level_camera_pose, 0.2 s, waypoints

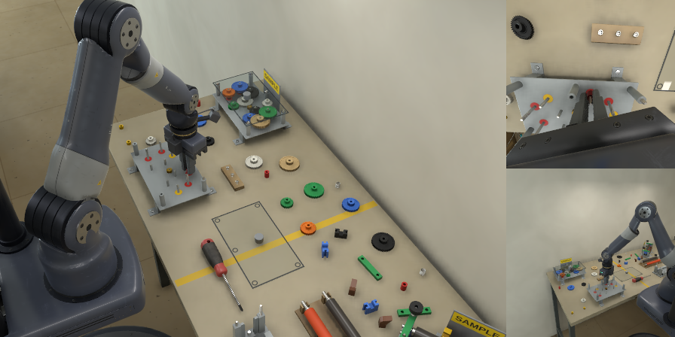R -174 1032 1067, 0 100 -1, 72 -1 -69, 11. Base. Camera 1907, 0 70 72, 100 1 0
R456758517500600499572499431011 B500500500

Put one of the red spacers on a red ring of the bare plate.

R456758517500600499572499431026
